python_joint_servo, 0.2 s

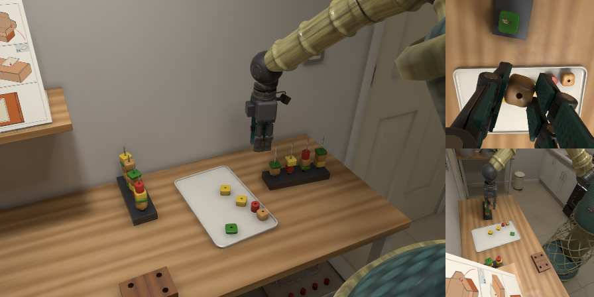R joints 137 21 10 92 -29 -49 123, 812 -331 193, 1 1 -100, -94 34 0, 30. Torso joints 681. Base. Camera 30 260 814, 72 -42 -55, -50 -86 1
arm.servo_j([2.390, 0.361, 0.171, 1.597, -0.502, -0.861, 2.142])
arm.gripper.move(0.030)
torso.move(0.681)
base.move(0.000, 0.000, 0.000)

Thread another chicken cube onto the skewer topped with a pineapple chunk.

arm.servo_j([2.408, 0.428, 0.146, 1.567, -0.529, -0.903, 2.033])
arm.gripper.move(0.028)
torso.move(0.680)
